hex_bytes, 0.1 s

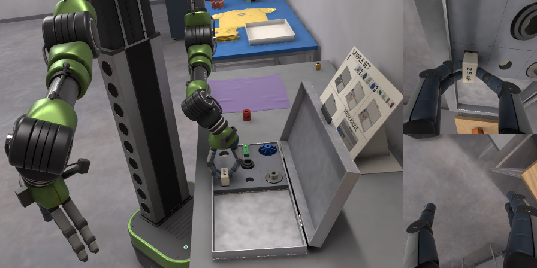R -319 492 491, 0 100 0, 74 0 -67, 126, tips 0 -75 146, 12 74 147, -12 74 147. L -14 715 904, -6 98 -21, 100 5 -4, 18, tips 0 17 144, 12 -18 146, -12 -18 146. Base. Camera 778, -6 53 85, 99 12 0

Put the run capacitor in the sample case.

8008008008008008000008008008008008008008008008008047FB821800800800FA9800800800800800800800800800800800800
